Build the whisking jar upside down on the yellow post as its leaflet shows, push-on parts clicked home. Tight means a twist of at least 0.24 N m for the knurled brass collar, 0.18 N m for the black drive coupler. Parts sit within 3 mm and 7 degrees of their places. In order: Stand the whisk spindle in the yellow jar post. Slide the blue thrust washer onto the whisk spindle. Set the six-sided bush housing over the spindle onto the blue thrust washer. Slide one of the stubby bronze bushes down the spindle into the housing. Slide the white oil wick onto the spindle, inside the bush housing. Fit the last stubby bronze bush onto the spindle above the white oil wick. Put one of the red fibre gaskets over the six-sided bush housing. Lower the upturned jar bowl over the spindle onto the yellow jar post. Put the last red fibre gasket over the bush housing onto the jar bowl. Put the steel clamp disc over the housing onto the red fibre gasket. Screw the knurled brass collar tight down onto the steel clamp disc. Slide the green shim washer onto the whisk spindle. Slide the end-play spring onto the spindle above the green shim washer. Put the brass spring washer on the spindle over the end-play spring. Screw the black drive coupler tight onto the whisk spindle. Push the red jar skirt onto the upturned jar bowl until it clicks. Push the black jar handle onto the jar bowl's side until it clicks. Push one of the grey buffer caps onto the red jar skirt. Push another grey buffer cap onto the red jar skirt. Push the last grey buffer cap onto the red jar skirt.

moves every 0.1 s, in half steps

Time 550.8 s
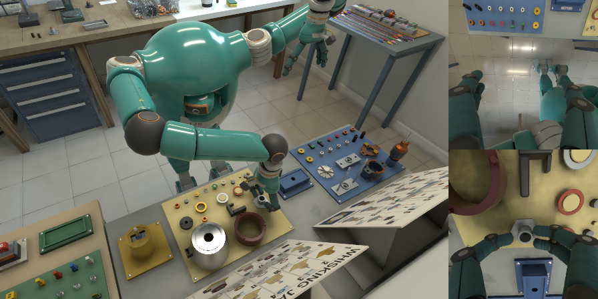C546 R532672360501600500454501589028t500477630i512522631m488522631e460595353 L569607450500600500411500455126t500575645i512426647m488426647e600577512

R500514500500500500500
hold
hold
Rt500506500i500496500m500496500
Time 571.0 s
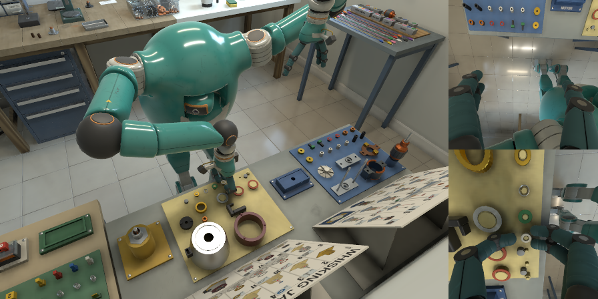C546 R502675377501600501454500589019t500482629i512518631m488518631e439592347 L569607450500600500411500455126t500575645i512426647m488426647e600578511

Rt500505500i500495500m500495500
Rt500503500i500495500m500495500
Rt500503500i500495500m500495500
Ri500499500m500495500
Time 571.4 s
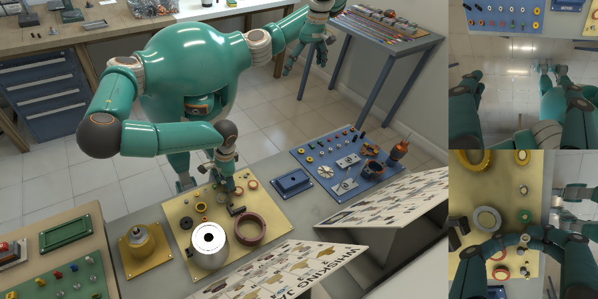C546 R502675377501600501454500589009t500487629i512513631m488513631e439592347 L569607450500600500411500455126t500575645i512426647m488426647e600578511

Rt500499499i500499499m500499499
Rt500500499i500499499m500499499
Ri500498499
Rt500502499i500497499m500498499
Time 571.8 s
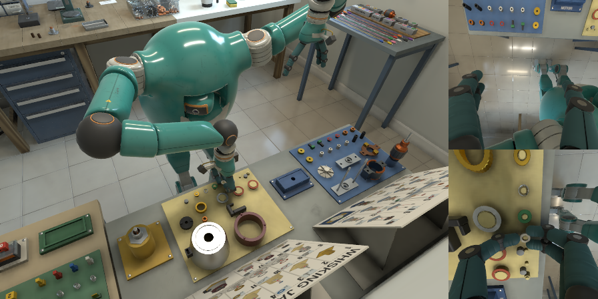C546 R502675377501600501454500589008t500487629i512512631m488511631e439592347 L569607450500600500411500455126t500575645i512426647m488426647e600578511

hold
hold
R500490500
R498476496t500501500
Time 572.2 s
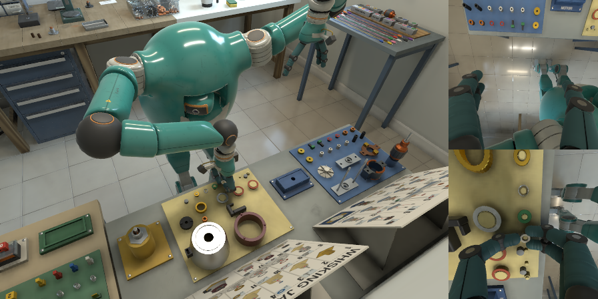C546 R502674377501600501454500589007t500487629i512511630m488511631e439591347 L569607450500600500411500455126t500575645i512426647m488426647e600578511

R486462482
R467454469i500499500
R447454449
R432458434500500502500e406472507
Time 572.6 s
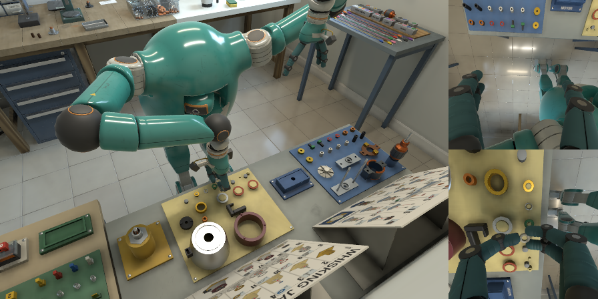C546 R498666372501600501454500589007t500487629i512511631m488511631e428587347 L569607450500600500411500455126t500575645i512426647m488426647e600578511

R426460426e402476513
R426460426e406480519
R426462426
R426462428
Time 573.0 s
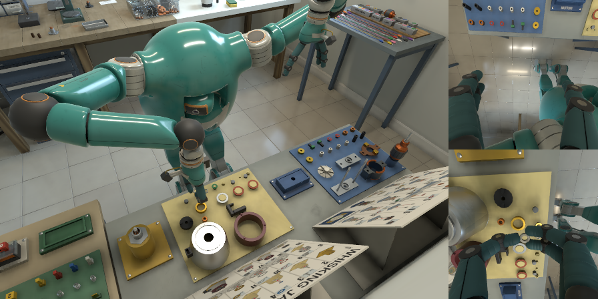C546 R480657355501600501454500589007t500487629i512511631m488511631e407582351 L569607450500600500411500455126t500575645i512426647m488426647e601578511

R426460426
R428460428
R426462426
R426462426e451492527
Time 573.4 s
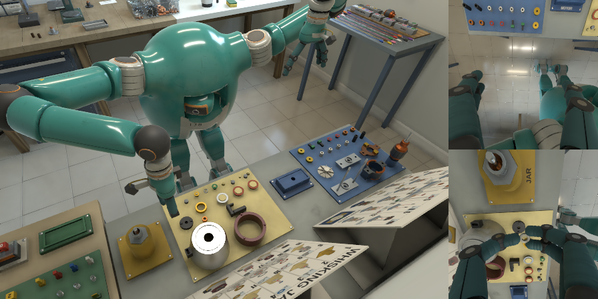C546 R463648340501600501454500589007t500487629i512511631m488511631e392582357 L569607450500600500411500455126t500575645i512426647m488426647e601578511

R428462428
R430464432
R447486449
R469504467
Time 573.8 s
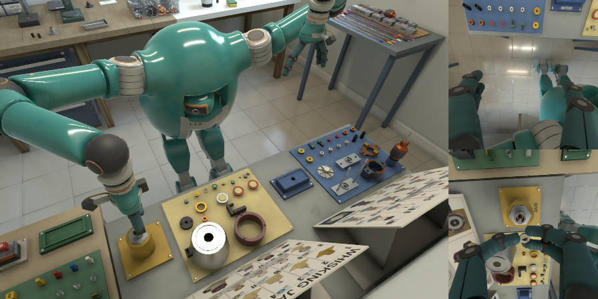C546 R449642326501600501454500589007t500487629i512511631m488511631e384581362 L569607450500600500411500455126t500575645i512426647m488426647e600578511

R488510484
hold
hold
hold
R500500500
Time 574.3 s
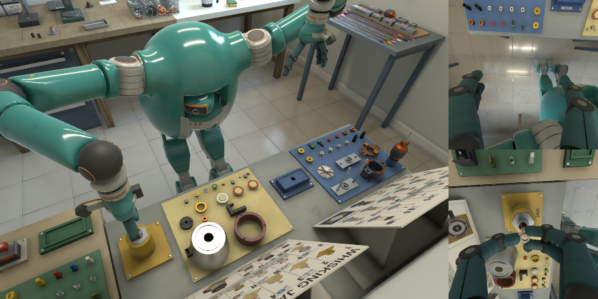C546 R447643324501600500454500589007t500487629i512511631m488511631e384582362 L569607450500600500411500455126t500575645i512426647m488426647e600578511

hold
hold
R500514498
R502526496
R502524498
